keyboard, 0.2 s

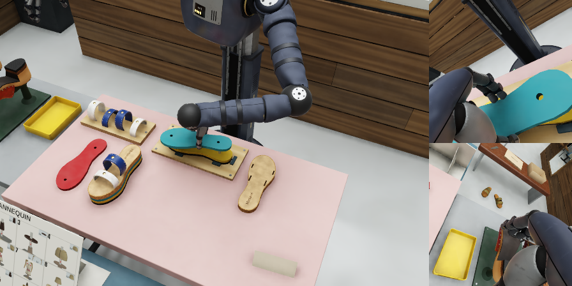R -541 715 1280, 0 100 0, -60 0 -80, 96, tips 15 -12 123, 21 106 124, 4 106 125, -13 107 122, -28 104 102. L -37 1004 976, -2 100 1, -15 1 -99, 53, tips 15 -12 124, 24 -78 125, 7 -82 125, -10 -41 59, -20 -37 58. Base. Camera 1919, 1 73 69, 100 -1 0

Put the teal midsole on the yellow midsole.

L> d8 f7 w11 e10 x15
